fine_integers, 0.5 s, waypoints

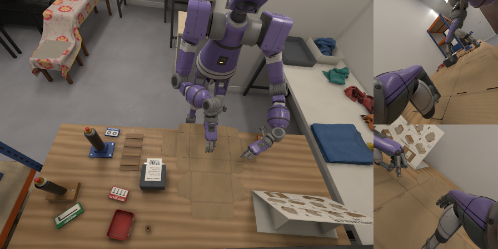R 468 -21 87, 0 0 -100, 98 21 0, 96, tips 15 -12 123, 21 105 124, 4 106 126, -12 107 122. L 519 181 58, 32 -42 -85, -52 68 -53, 0, tips 21 -44 81, 18 -46 124, 6 -43 74, -10 -41 66. Base. Camera 922 -210 937, -54 5 -84, -9 99 12
46758,-2082,8715,19784,24395,-17,9600,1482,-1194,12276,2120,10540,12392,393,10642,12555,-1212,10730,12199,51944,18073,5771,-9163,27142,-7753,0,2128,-4382,8061,1777,-4592,12392,589,-4344,7410,-1037,-4054,6632,0,0,0

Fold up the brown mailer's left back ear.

46725,-2065,8624,19765,24484,-46,9600,1502,-1167,12296,2121,10511,12394,389,10645,12516,-1204,10725,12203,55264,22056,4903,-9271,27074,-7742,0,2130,-4422,8071,1677,-4792,12492,606,-4347,7449,-1037,-4054,6623,4,12,-1
